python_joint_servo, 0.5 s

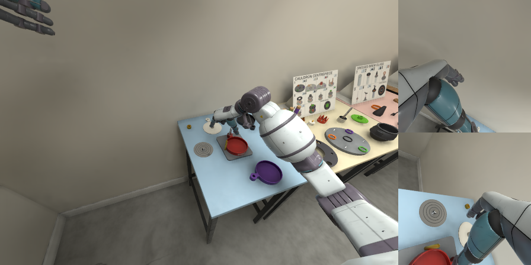R joints 44 37 -23 111 -128 81 153, 688 -208 1003, 22 -16 -96, 54 84 -1, 82, tips 21 -13 152, 22 124 155, 9 54 93. L joints 75 61 -16 117 75 -86 108, 657 308 1470, 40 -79 -46, -76 -57 32, 119, tips 21 14 152, 30 -130 154, 6 -130 154. Torso joints 535. Base. Camera 152 -11 1516, 71 -10 -70, -13 -99 0
right.servo_j([0.776, 0.646, -0.396, 1.939, -2.237, 1.406, 2.675])
right.gripper.move(0.082)
right.move_thumb(0.021, -0.013, 0.152)
right.move_index(0.022, 0.124, 0.155)
right.move_middle(0.009, 0.054, 0.093)
left.servo_j([1.304, 1.063, -0.283, 2.040, 1.302, -1.509, 1.884])
left.gripper.move(0.119)
left.move_thumb(0.021, 0.014, 0.152)
left.move_index(0.030, -0.130, 0.154)
left.move_middle(0.006, -0.130, 0.154)
torso.move(0.535)
base.move(0.000, 0.000, 0.000)

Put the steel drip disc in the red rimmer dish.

right.servo_j([0.780, 0.627, -0.422, 1.950, -2.226, 1.387, 2.617])
right.gripper.move(0.064)
right.move_thumb(0.021, 0.001, 0.153)
right.move_index(0.022, 0.114, 0.155)
right.move_middle(0.009, 0.054, 0.092)
